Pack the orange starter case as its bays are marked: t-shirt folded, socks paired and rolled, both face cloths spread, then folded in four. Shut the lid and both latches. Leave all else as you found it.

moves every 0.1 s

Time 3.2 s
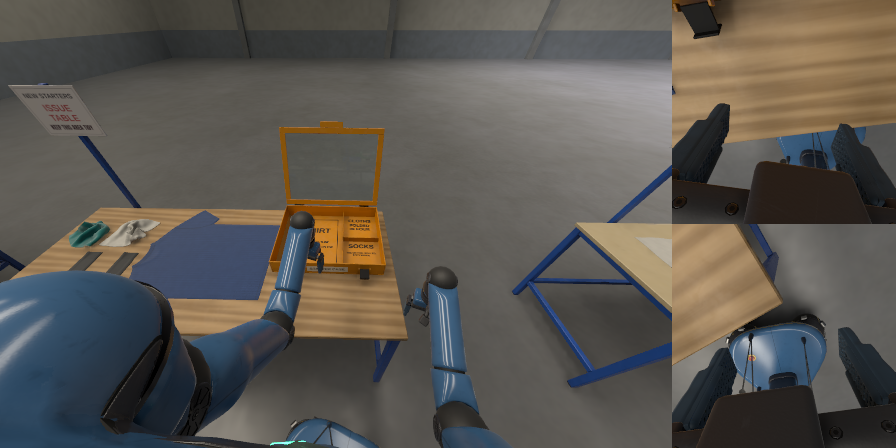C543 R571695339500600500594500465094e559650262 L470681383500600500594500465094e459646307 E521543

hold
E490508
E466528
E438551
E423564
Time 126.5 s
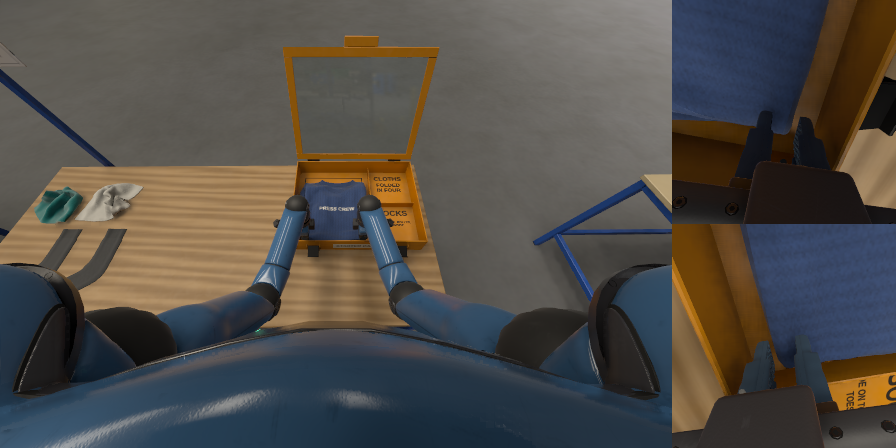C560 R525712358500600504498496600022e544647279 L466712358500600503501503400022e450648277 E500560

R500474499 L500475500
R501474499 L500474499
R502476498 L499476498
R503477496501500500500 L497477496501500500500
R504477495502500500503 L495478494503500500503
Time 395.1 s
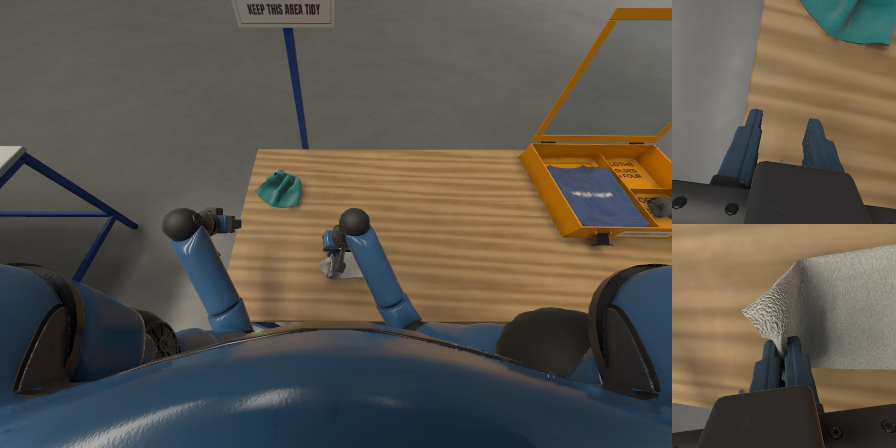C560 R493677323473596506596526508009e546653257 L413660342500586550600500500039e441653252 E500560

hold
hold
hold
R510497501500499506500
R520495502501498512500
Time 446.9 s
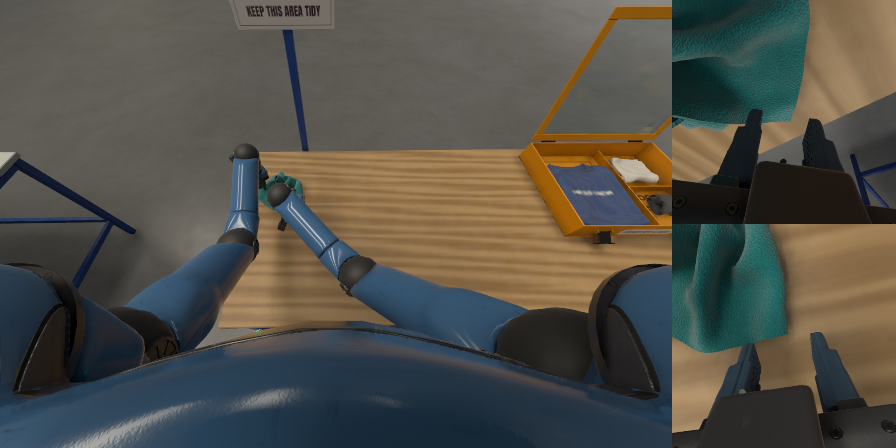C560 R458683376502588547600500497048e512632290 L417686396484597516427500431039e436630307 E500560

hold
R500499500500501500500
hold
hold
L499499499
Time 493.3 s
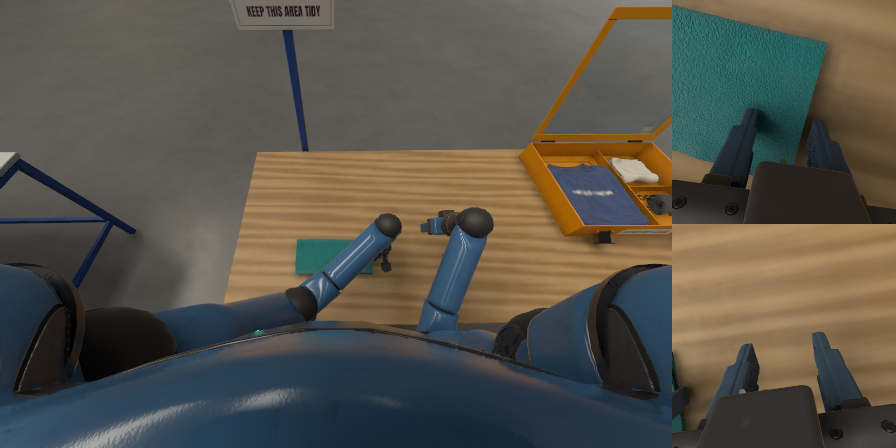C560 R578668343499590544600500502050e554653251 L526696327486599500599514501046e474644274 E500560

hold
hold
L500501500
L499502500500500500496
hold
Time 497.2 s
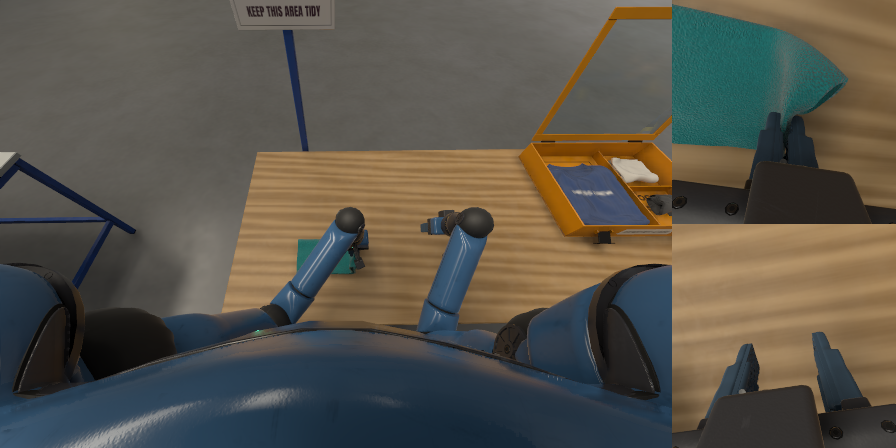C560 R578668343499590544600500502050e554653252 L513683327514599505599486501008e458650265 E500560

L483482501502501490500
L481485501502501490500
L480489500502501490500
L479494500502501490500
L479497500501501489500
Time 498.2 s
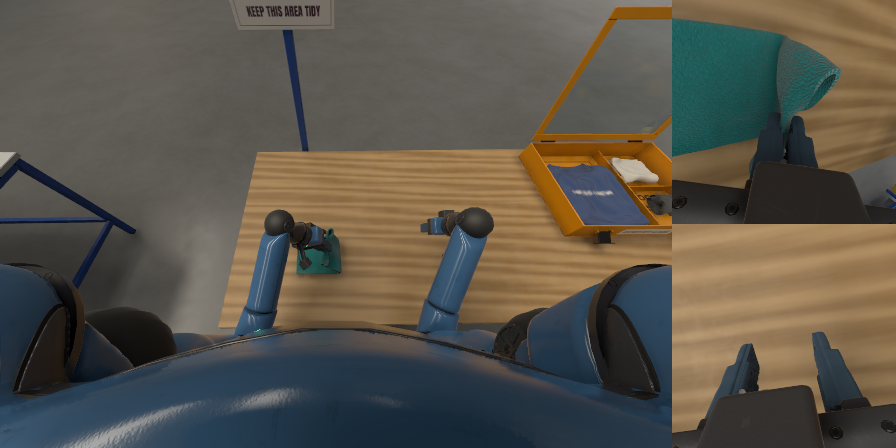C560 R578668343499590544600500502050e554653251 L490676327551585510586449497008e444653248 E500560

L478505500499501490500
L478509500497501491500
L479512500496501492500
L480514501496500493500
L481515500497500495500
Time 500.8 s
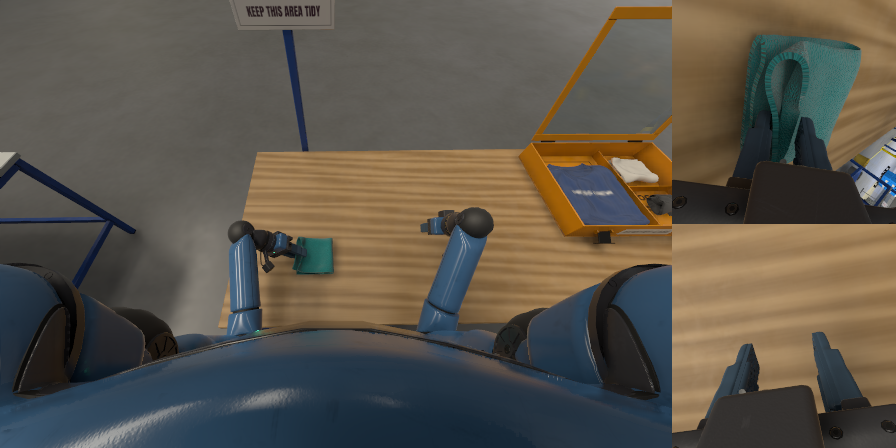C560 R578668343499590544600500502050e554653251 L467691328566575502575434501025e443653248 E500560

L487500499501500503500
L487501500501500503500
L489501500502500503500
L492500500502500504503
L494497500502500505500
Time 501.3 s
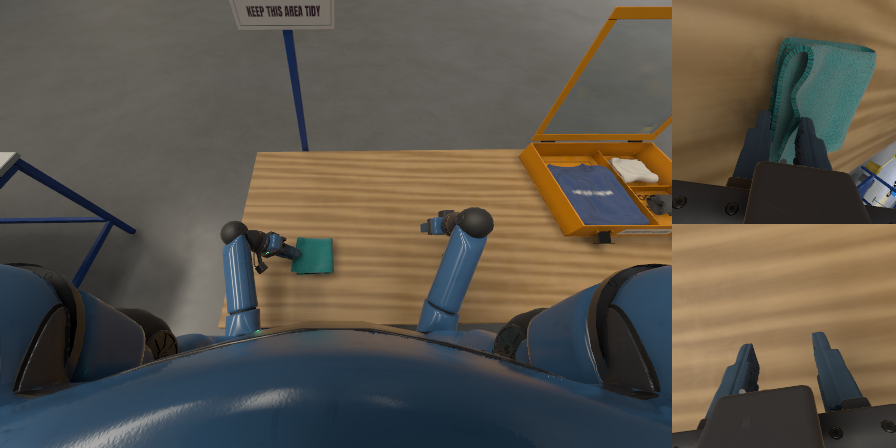C560 R578668343499590544600500502050e554653251 L461691327563578504578437500024e443653248 E500560

L496494500503500506508
L497490500504499508500
L498487500505499509508
L499483500506499510500
L499483500506499510500
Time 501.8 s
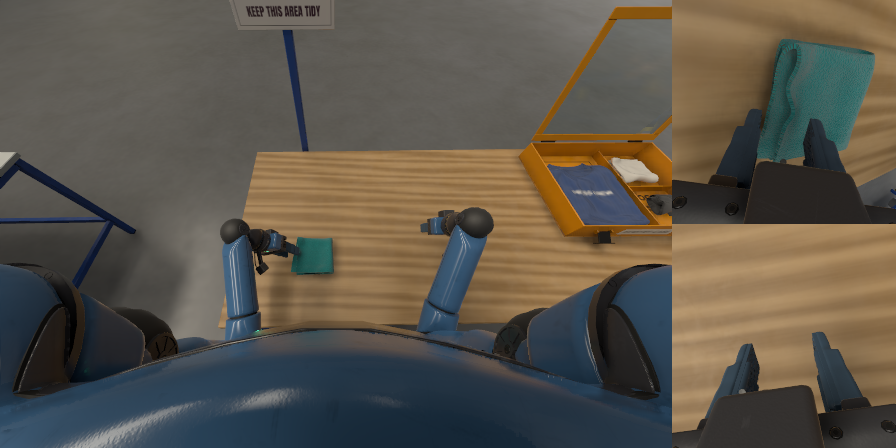C560 R578668343499590544600500502050e554653251 L459686328551586510586449497041e444653245 E500560

L499489499504499507500
hold
hold
hold
hold
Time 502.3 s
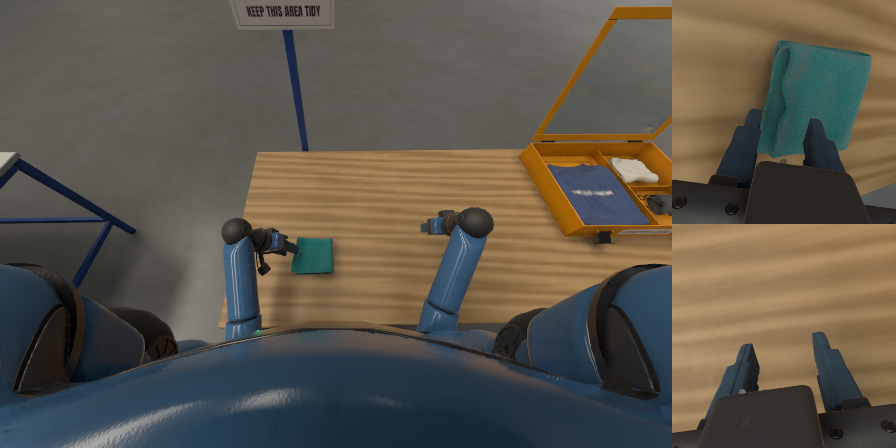C560 R578668343499590544600500502050e554653251 L459682327543589515590457495041e444653243 E500560

R486500498500500502500 L496499500501500502500
R471500496500500503500 L491497500502499503500
R466501495499499503500 L489496500503498504500
R466502495498499504500 L488496501503498504500
R467502495498499504500 L488496502503499504500
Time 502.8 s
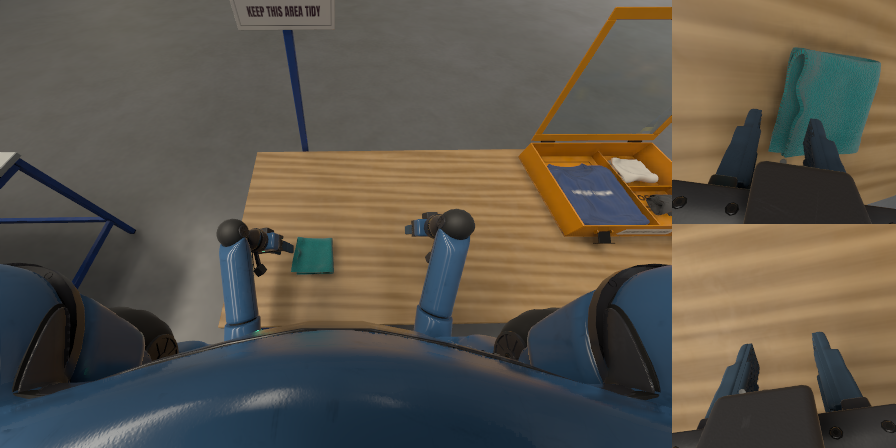C560 R563669341494590542600506503050e552653248 L454681328537591520593463496041e445653242 E500560

R468503496498499503500 L487495502503499504500
R468504496498499503500 L487495502503498505500
R468504495497499504500 L487495502503498505500
R468504495497499504500 L486494502503499504500
R469505495497499503500 L485493503503499504500
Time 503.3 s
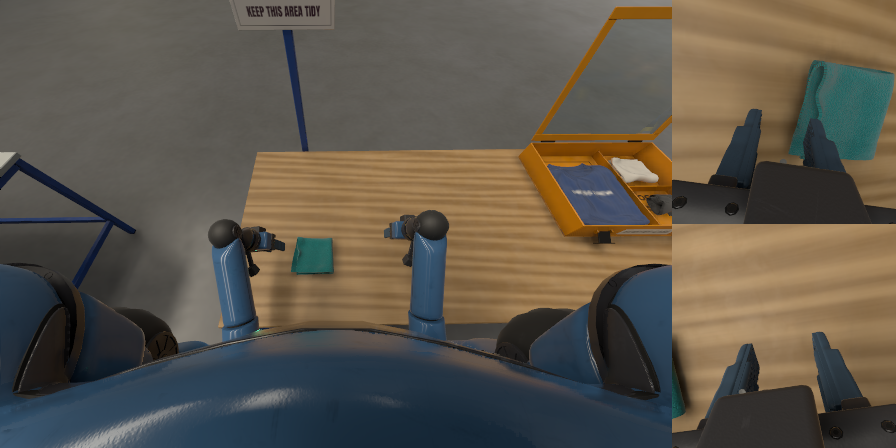C560 R545671338488592538599512504050e552653245 L446678329529592526596471496041e445653241 E500560

R469506495496499503500 L485493503504499505500
R469506495496499503500 L485493503504499505500
R469506495496499503500 L485493504503498504500
R470506495496499503500 L484492504503498504500
R470507495496499503500 L484492504504498505500
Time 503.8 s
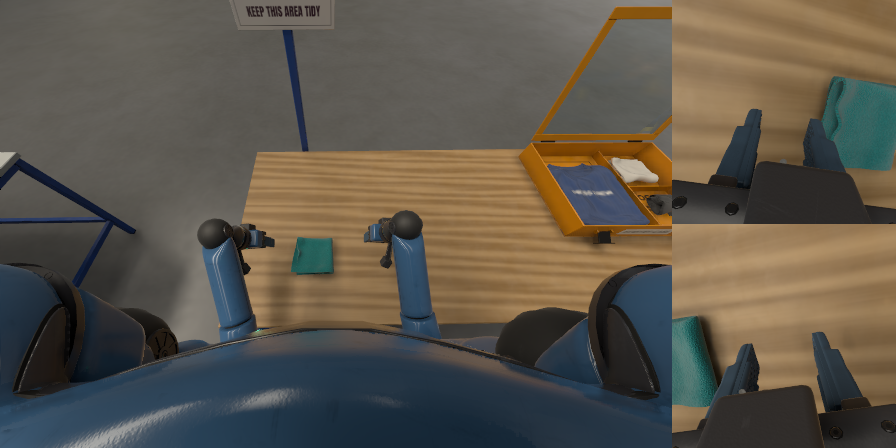C560 R528675335483594530599517504050e552653246 L438674331521592533598479497041e445653242 E500560

R470507495495499502500 L484492504504498505500
R470507495495499502500 L484492504503499504500
R471507495496499502500 L484492505503499504500
R471508495495499502500 L483492505504498505500
R471509495494499502500 L482491506504498505500
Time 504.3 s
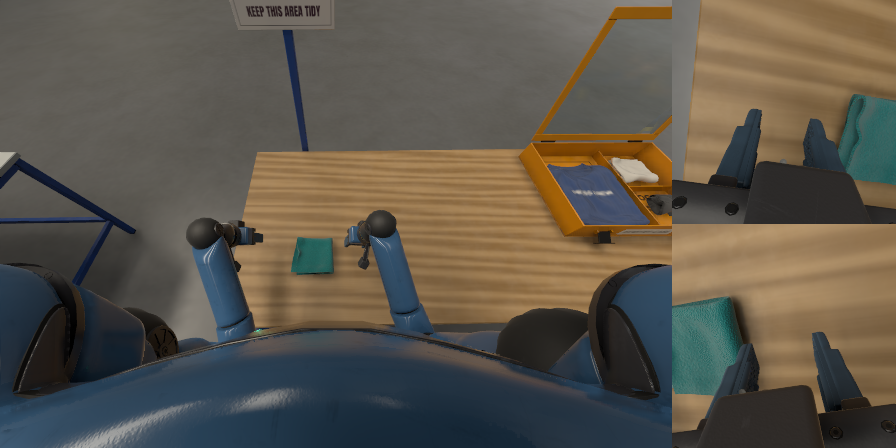C560 R512679333480596521598520504050e550653250 L429669334511591540599488499041e445653243 E500560

R472510495493499502500 L482489507504499505500
R472511495493498502500 L480489508504499505500
R472513494492498502500 L480489508504498505500
R473514494491498502500 L480488509504498504500
R473515494491498501500 L479487509505499504500
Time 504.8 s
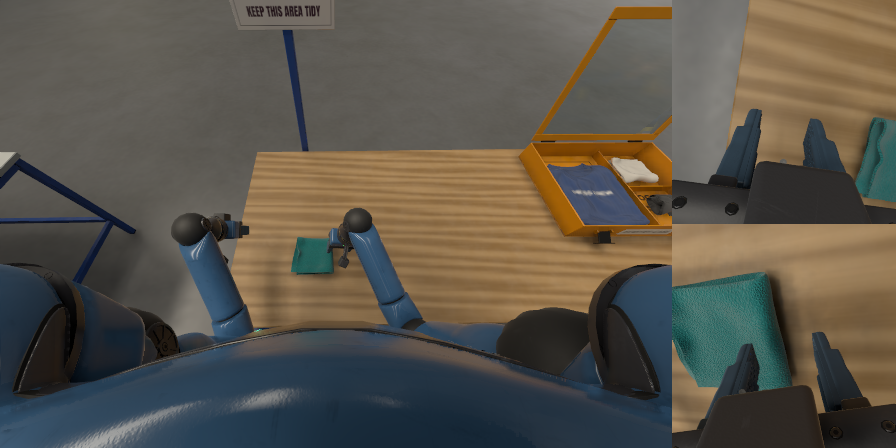C560 R497686330476597506597523503050e546653257 L418663338503588547600496501041e443653248 E500560

R475514495492498501500 L480488509504499504500
R484508497495498501500 L488492506503500503500
R495502499
hold
hold
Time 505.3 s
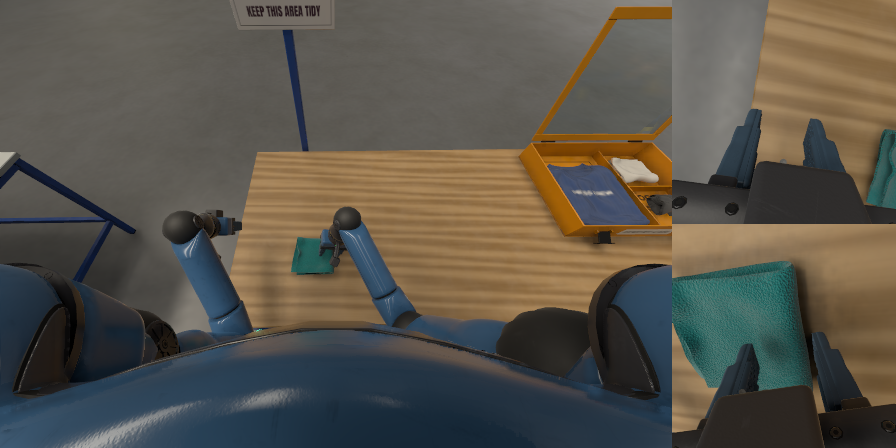C560 R491689329476597499597524504050e543652261 L413660340500586550600500501041e442653250 E500560

hold
R500504500500500502500
R499509500500500503500
R499510499500500503500
R499508499500500504500
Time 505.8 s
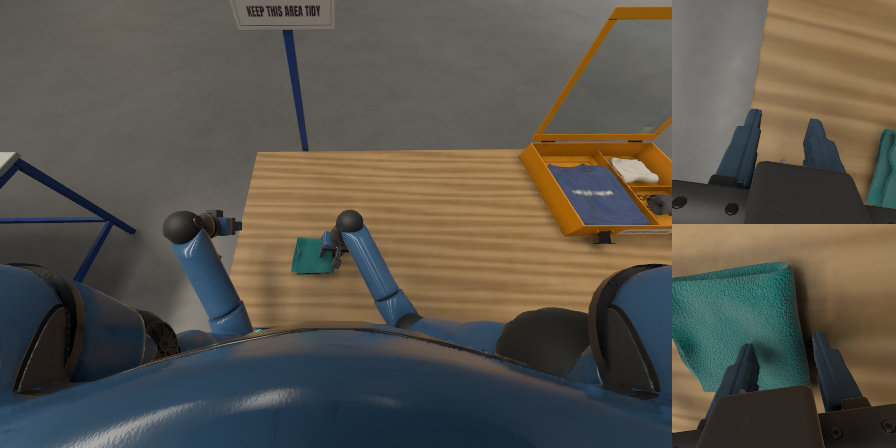C560 R491693328472596499596528504050e544652260 L413660340500586550600500501041e442653250 E500560

R499506500
R500505500500500502500
R499503500
R499502499500500500496
R498501499
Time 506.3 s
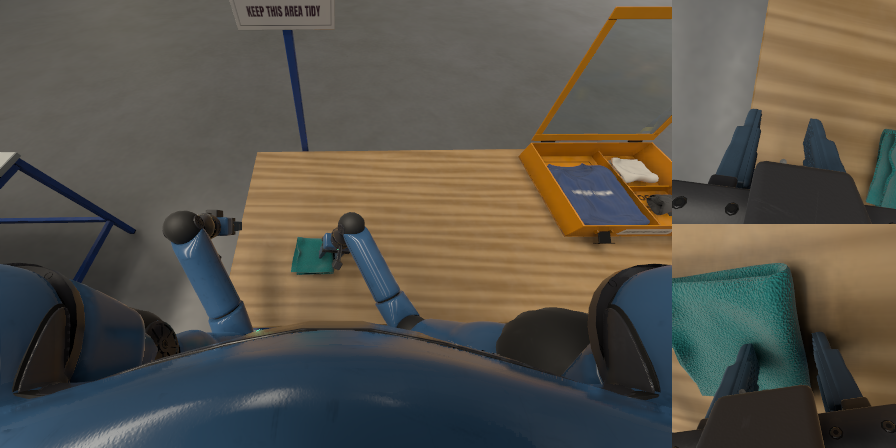C560 R490695328469595499595531504050e545652259 L413660340500586550600500501041e442653250 E500560

R498500500500500500491
R498500500
R498501500500500500494
R497501500
R497500500500500500494
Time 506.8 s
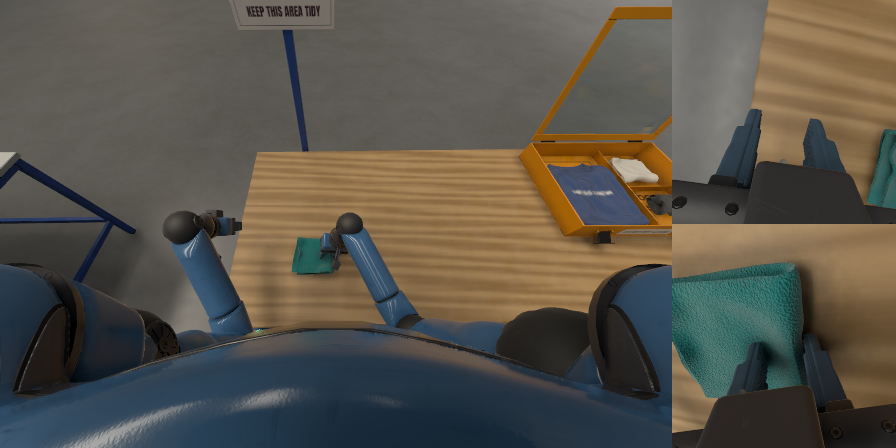C560 R489695328469595499595531504030e545652259 L413660340500586550600500501041e442653250 E500560

hold
R498501499500500500493
hold
R498501500500500500490
R498501500
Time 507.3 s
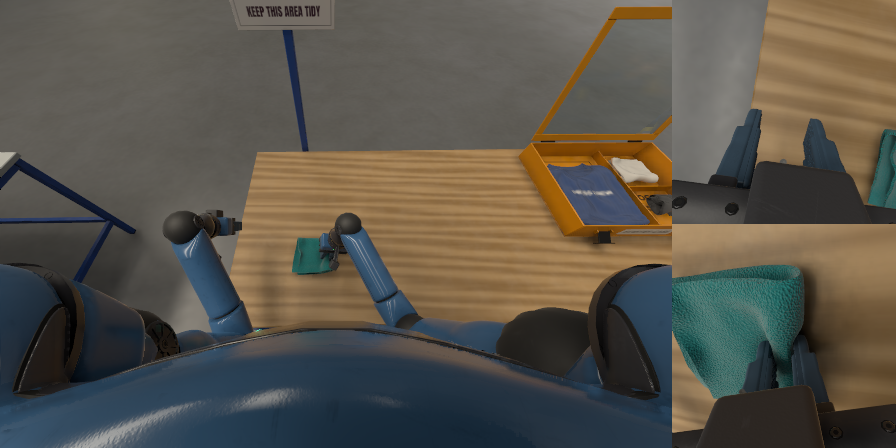C560 R488695328469595499595531504018e544652260 L413660340500586550600500501041e442653250 E500560

R499502500500500500491
R499502500500500500491
R499502500500500499492
R499502500500500499492
R499502500500500499494
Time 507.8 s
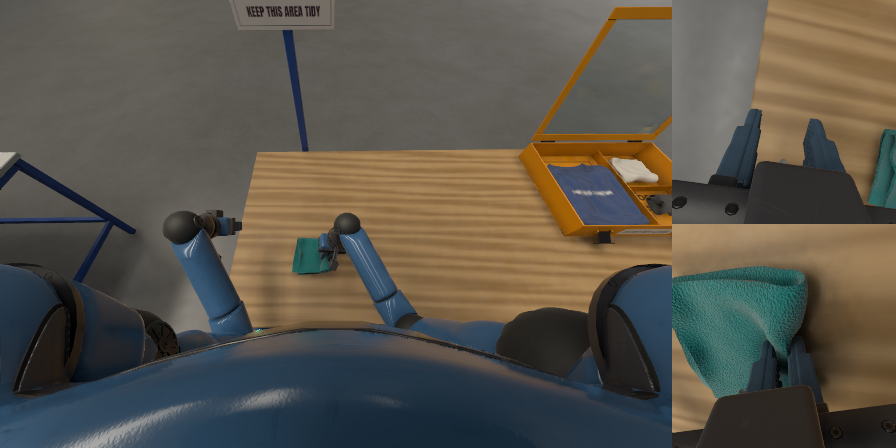C560 R487695328469595499595531505013e544652260 L413660340500586550600500501041e442653250 E500560

R500502500499501500494
R500502500499501500494
hold
hold
R498494501500502496500
R497485501500504492500
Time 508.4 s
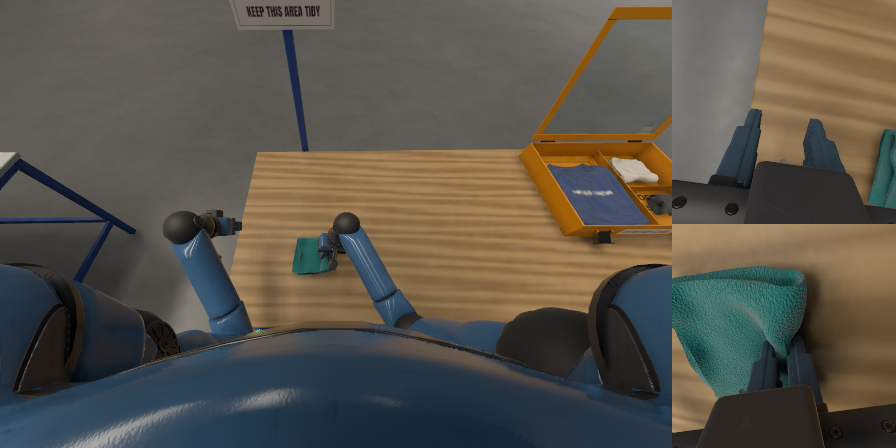C560 R487694328471596499596529503012e543652261 L413660340500586550600500501041e442653250 E500560

R497481502500505491500
R497481502500505493500
R497482502500505495500
R499483502500506496500
R499483502500508498500
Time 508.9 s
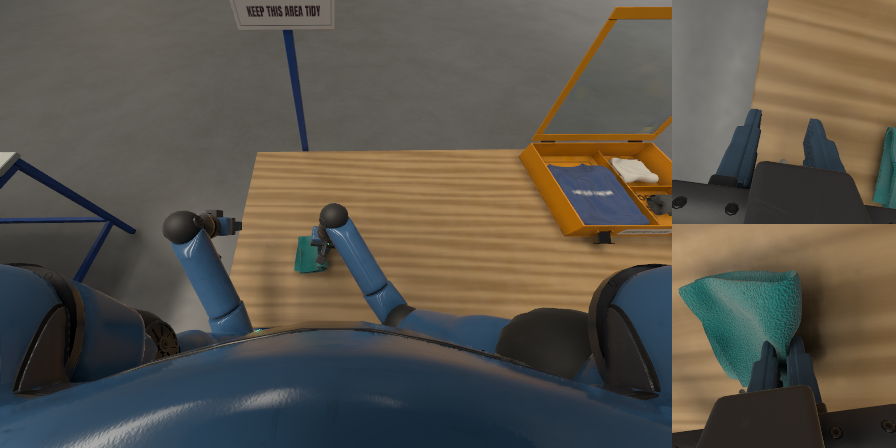C560 R485684329482598501598518494011e539650265 L413660340500586550600500501041e442653250 E500560

R499485502500509500500
R499486503500509501500
R499486503500510501500
R499487503500512502500
R499487503500513502500
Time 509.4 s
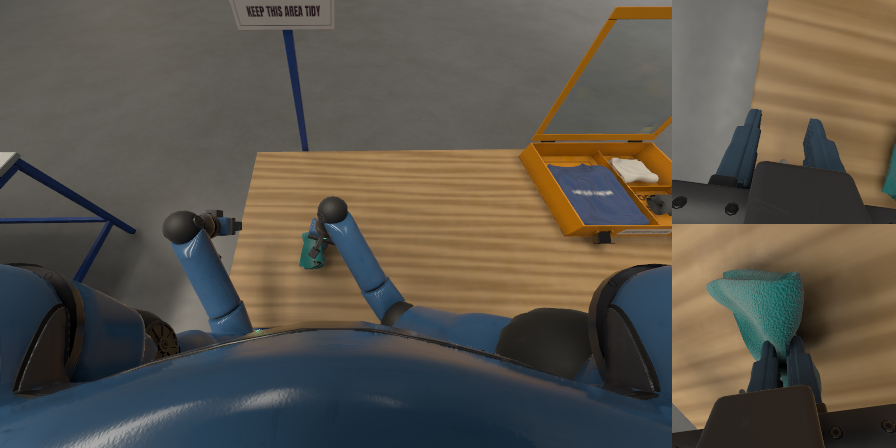C560 R485677331482598505596519479011e537650267 L413660340500586550600500501041e442653250 E500560

R500488503501513503500
R500488503501513503500
R500489503501513503500
R499489504501513503500
R499489504502513503500
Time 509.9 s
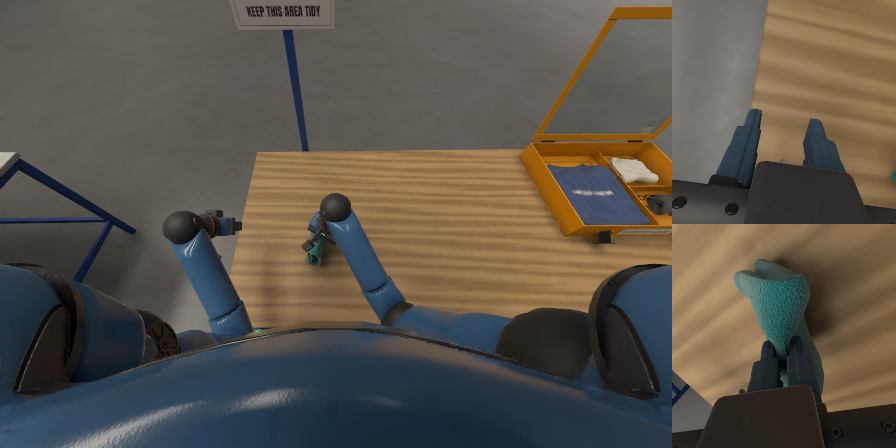C560 R485670333478597511586524455011e537650267 L413660340500586550600500501041e442653250 E500560

R499489504502513503500
R501490504502512503500
R502489505502512503500
R504489505502512503500
R505490505503512503500
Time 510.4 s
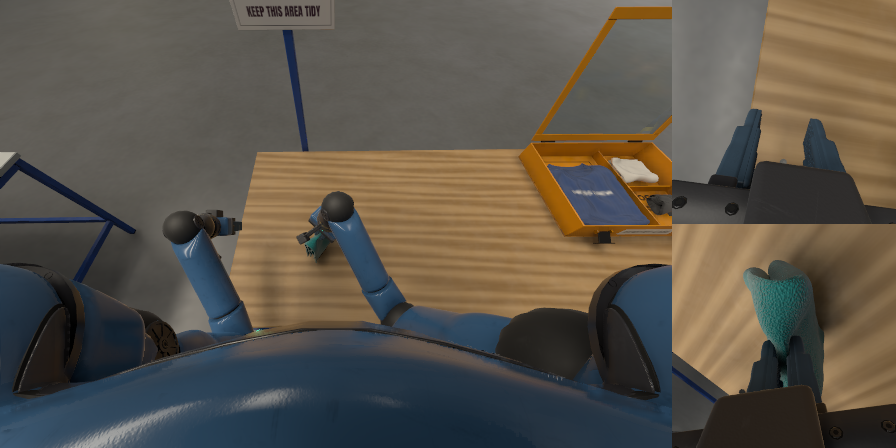C560 R485664335477595520572531438011e537650267 L413660340500586550600500501041e442653250 E500560

R506490505504512503500
R507490505504512504500
R509490505504512504500
R510491505504512503500
R510491506504511503500
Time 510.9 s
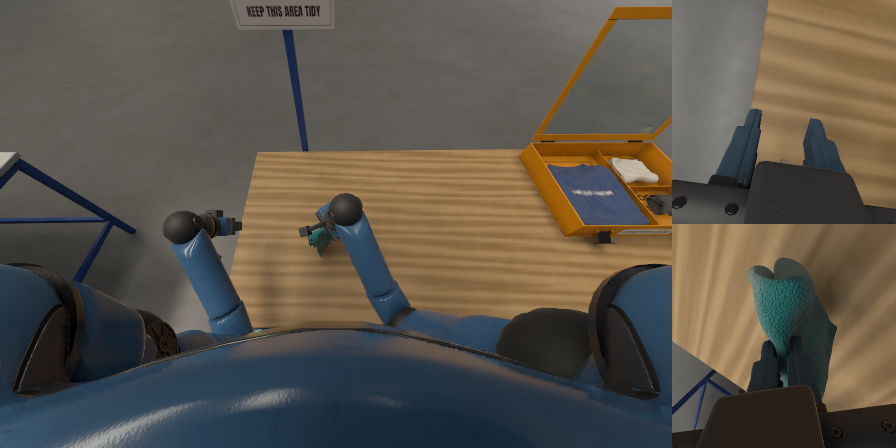C560 R490659338477592532555540426011e539651265 L413660340500586550600500501041e442653250 E500560

R511490507505511503500
R512490506505512503500
R512491506505512503500
R512492506505512503500
R512492507504512502500
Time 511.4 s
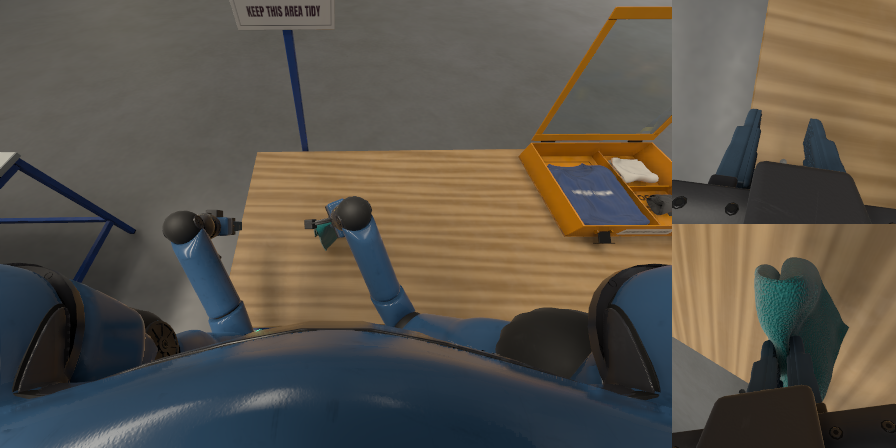C560 R496654341480587545536549420011e542652262 L413660340500586550600500501041e442653250 E500560

R512491507504512501500
R512491507504511501500
R512492506504511501500
R513492506504512501500
R513491506503512501500
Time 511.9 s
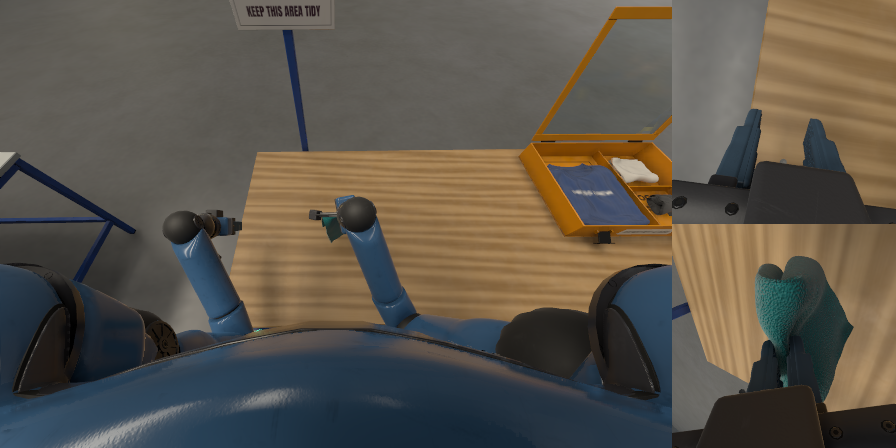C560 R503649345489584554518555418011e542652262 L413660340500586550600500501041e442653250 E500560

R514491507503511501500
R514492507503511501500
R515492507504511500500
R516492508504512500500
R516492508503512500500
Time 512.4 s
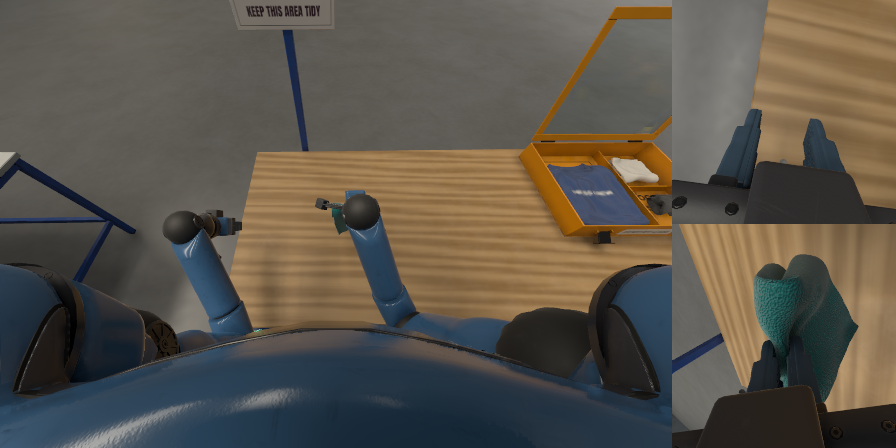C560 R511645349500580560500560420011e541651263 L413660340500586550600500501041e442653250 E500560

R517492507503511500500
R517493507503511500500
R518493508502511500500
R518493508502511500500
R518493508503511500500
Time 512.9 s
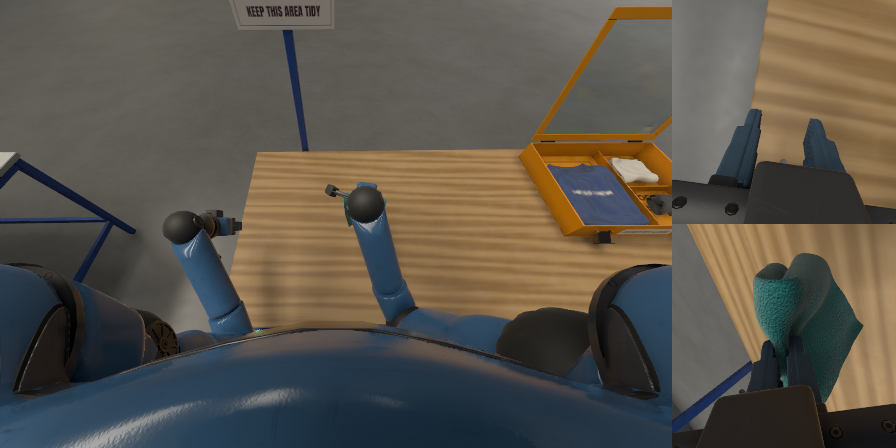C560 R520641353513578562484563424011e541650266 L413660340500586550600500501041e442653250 E500560

R517493507502510499500
R511495505501507500500
R504498502501503500500
hold
hold
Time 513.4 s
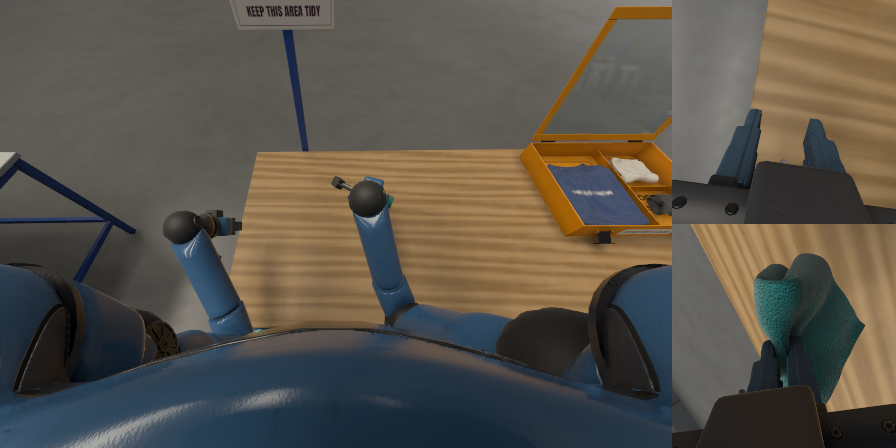C560 R525639356520576562478565427011e540650268 L413660340500586550600500501041e442653250 E500560

R500500499
hold
hold
hold
hold
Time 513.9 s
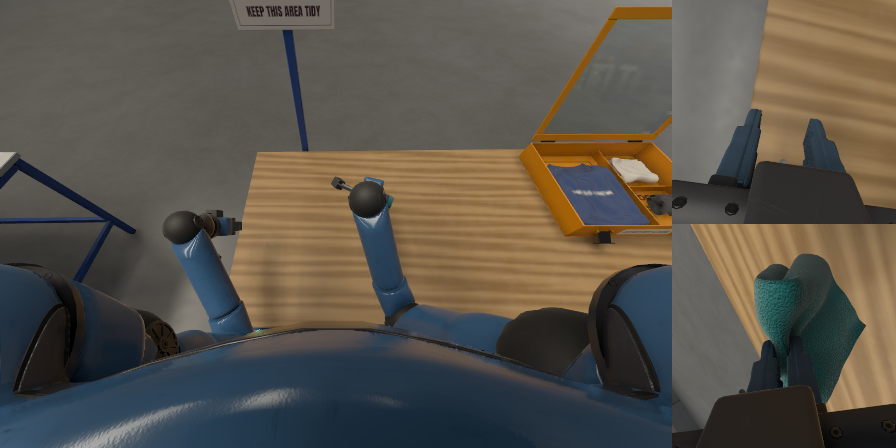C560 R525639355520576562478565427011e540650268 L413660340500586550600500501041e442653250 E500560

hold
hold
hold
B500498500
B499496501
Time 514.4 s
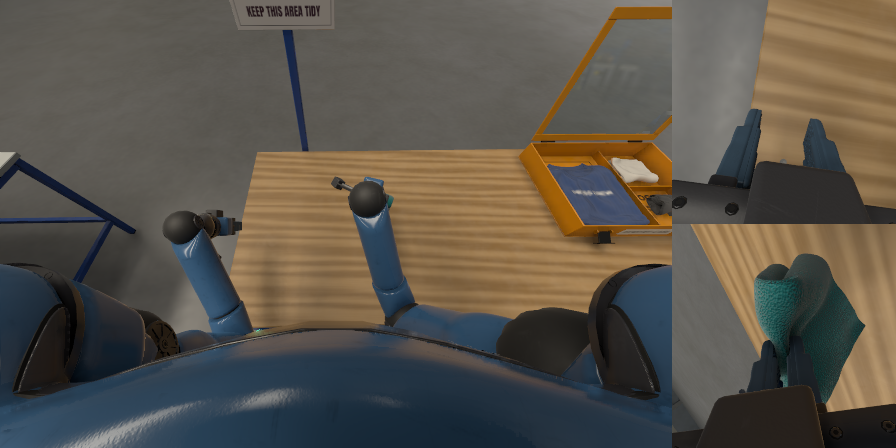C560 R525639355520576562478565427011e540650268 L413660340500586550600500501041e442653250 E500560

B499492502
B498489502
B497486502
B497483503
B497480504
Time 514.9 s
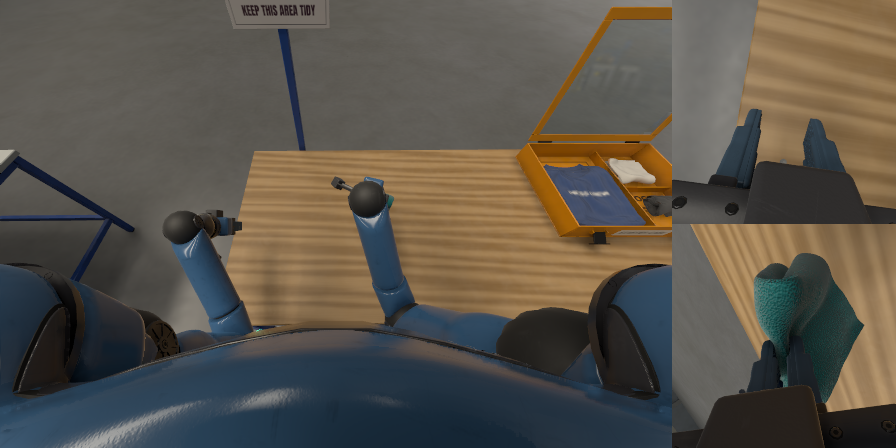C560 R525639355520576562478565427011e540650268 L413660340500586550600500501041e442653250 E500560

B496477504
B495474504
B495471505
B495468506
B494465506
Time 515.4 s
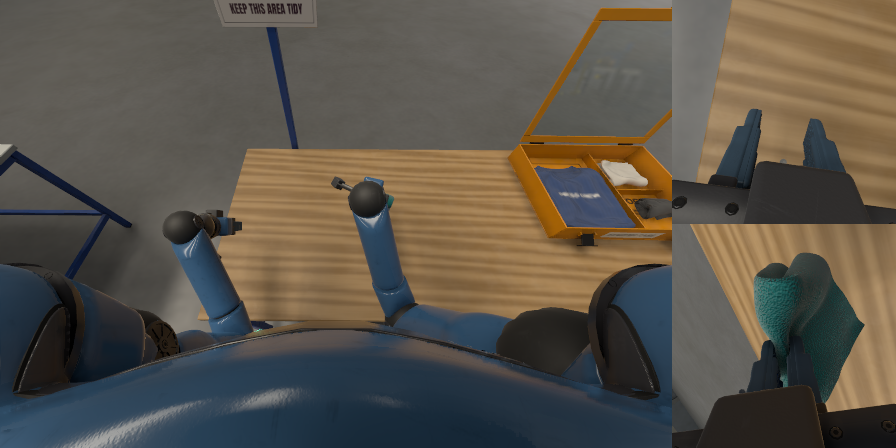C560 R525639355520576562478565427011e540650268 L413660340500586550600500501041e442653250 E500560

B494463507
B494461507
B493458507
B492456508
B492454509
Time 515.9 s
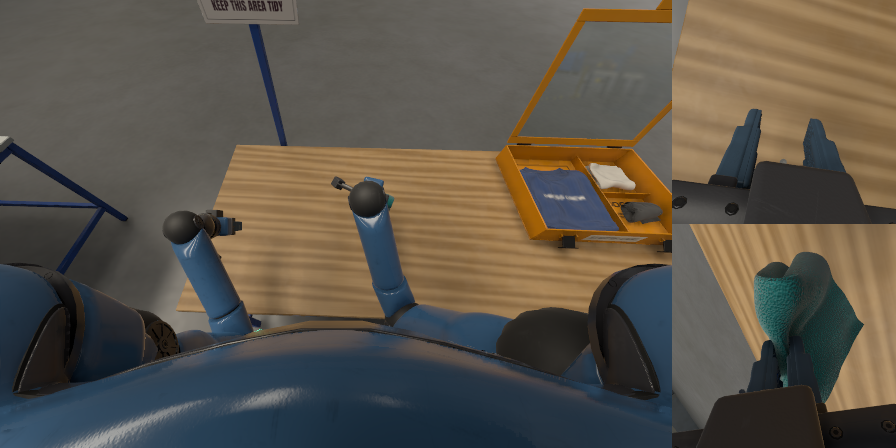C560 R525640355520576561478565427011e541650268 L413660340500586550600500501041e442653250 E500560

B492451509
B492449509
B492448509
B491447509
B491444510
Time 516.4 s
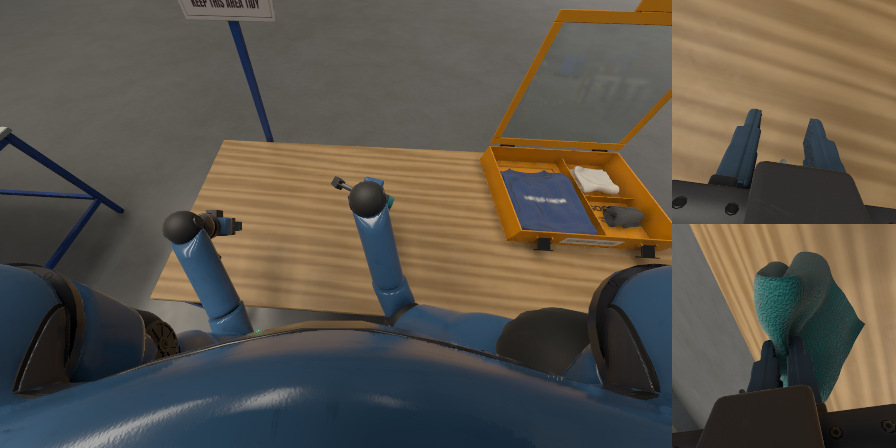C560 R525640355520576561477564427011e540650268 L413660340500586550600500501041e442653250 E500560

B491443511
B490442511
R501500500500499500500 B490441510
B490440510
B490439511
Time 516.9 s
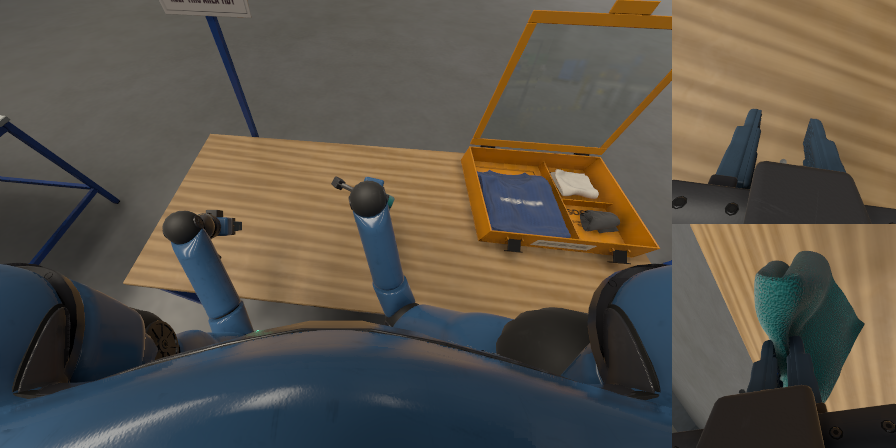C560 R525639356519577561478564427011e540650268 L413660340500586550600500501041e442653250 E500560

B490438511
B490438511
B490438511
B490438511
B490438511
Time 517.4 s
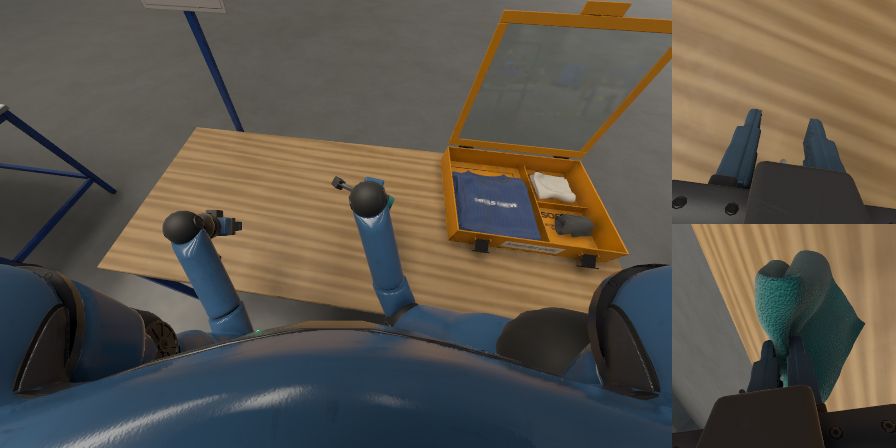C560 R525640355519577561478564427011e544650268 L413660340500586550600500501041e445653250 E500560

B489438511
B489438512
B490439511
B491439511
B490440511
